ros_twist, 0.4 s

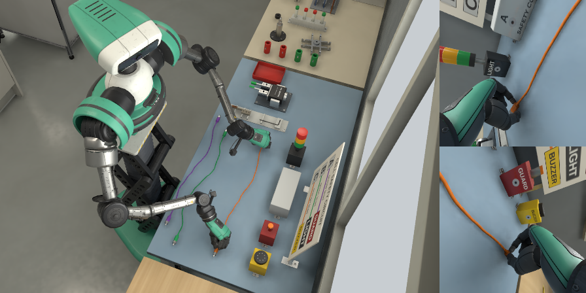R 453 -278 19, -1 -51 -86, 100 -3 1, 0, tips 15 40 121, 17 56 122, 6 43 71, -10 40 63, -21 39 57. L 466 261 14, 2 52 -85, -100 4 0, 8, tips 15 -30 124, 16 -63 125, 6 -43 74, -10 -40 66, -21 -39 59. Base. Camera 672 -908 1681, -19 54 -82, 93 36 2

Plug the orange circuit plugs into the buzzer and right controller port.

right_twist: {linear: {x: -0.001, y: 0.001, z: 0.000}, angular: {x: 0.00, y: 0.00, z: 0.00}}
right_gripper: {position: 0.009}
right_thumb: {thumb_x: -0.003, thumb_y: 0.010, thumb_z: 0.002}
right_index: {index_x: -0.001, index_y: -0.007, index_z: 0.000}
right_middle: {middle_x: 0.000, middle_y: 0.000, middle_z: -0.001}
right_ring: {ring_x: 0.000, ring_y: 0.000, ring_z: -0.001}
right_little: {little_x: 0.000, little_y: 0.000, little_z: 0.000}
left_twist: {linear: {x: -0.002, y: -0.001, z: -0.001}, angular: {x: 0.00, y: 0.00, z: 0.00}}
left_gripper: {position: 0.007}
left_thumb: {thumb_x: 0.001, thumb_y: -0.015, thumb_z: -0.001}
left_index: {index_x: 0.000, index_y: 0.015, index_z: -0.001}
left_middle: {middle_x: 0.000, middle_y: 0.000, middle_z: 0.000}
left_ring: {ring_x: 0.000, ring_y: 0.000, ring_z: 0.000}
left_little: {little_x: 0.000, little_y: 0.000, little_z: 0.000}
cmd_vel: {linear: {x: 0.000, y: 0.000}, angular: {z: 0.000}}
